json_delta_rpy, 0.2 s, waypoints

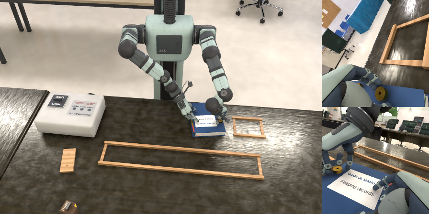R 492 143 44, -4 65 -76, 100 7 2, 34, tips 17 8 105, 15 73 106, 5 37 61, -8 34 54. L 525 264 49, 1 0 -100, 82 -57 1, 35, tips 12 -16 104, 20 -63 105, 5 -63 105, -9 -34 55. Base. Camera 1559 -21 1170, -71 -1 -71, -2 100 0

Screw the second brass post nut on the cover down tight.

{"right": {"position": {"x": -2.4, "y": -0.5, "z": -9.7}, "rotation": {"roll": -0.9, "pitch": 0.8, "yaw": 0.3}, "grip": 0.47, "thumb": {"thumb_x": -4.9, "thumb_y": -3.5, "thumb_z": -0.2}, "index": {"index_x": -2.1, "index_y": 1.1, "index_z": -0.2}, "middle": {"middle_x": 0.0, "middle_y": 0.0, "middle_z": -0.7}, "ring": {"ring_x": 0.0, "ring_y": 0.2, "ring_z": -0.5}}, "left": {"position": {"x": 0.3, "y": 1.4, "z": -0.8}, "rotation": {"roll": 0.0, "pitch": 0.1, "yaw": 14.3}, "thumb": {"thumb_x": 0.1, "thumb_y": 0.2, "thumb_z": 0.0}, "index": {"index_x": -0.5, "index_y": -0.2, "index_z": 0.0}, "middle": {"middle_x": 0.0, "middle_y": -0.4, "middle_z": -0.3}, "ring": {"ring_x": -0.1, "ring_y": 0.0, "ring_z": 0.2}}, "base": {"forward": 0.1, "left": 0.0, "turn_left": 0.0}}
